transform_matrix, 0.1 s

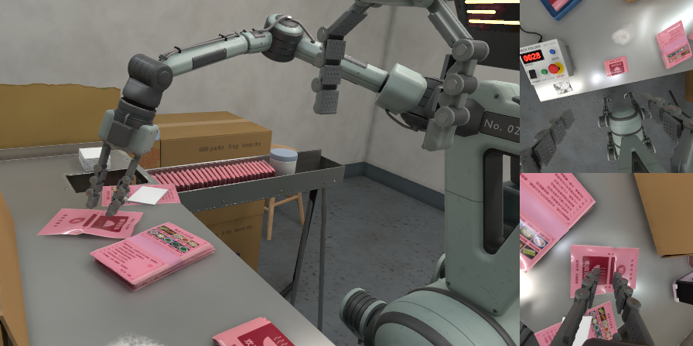R 712 -400 795, 33 -6 -94, 71 -64 29, 26. L 593 67 1040, 0 0 -100, 0 -100 0, 116. Camera 891 308 1121, -56 -76 -34, -82 56 9
right matrix: 0.622 0.711 0.326 0.712 0.765 -0.641 -0.061 -0.400 0.166 0.288 -0.943 0.795; gripper: 0.026
left matrix: 1.000 0.000 0.001 0.593 0.000 -1.000 -0.001 0.067 0.001 0.001 -1.000 1.040; gripper: 0.116

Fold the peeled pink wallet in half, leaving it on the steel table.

right matrix: 0.612 0.740 0.279 0.716 0.757 -0.650 0.063 -0.404 0.228 0.173 -0.958 0.799
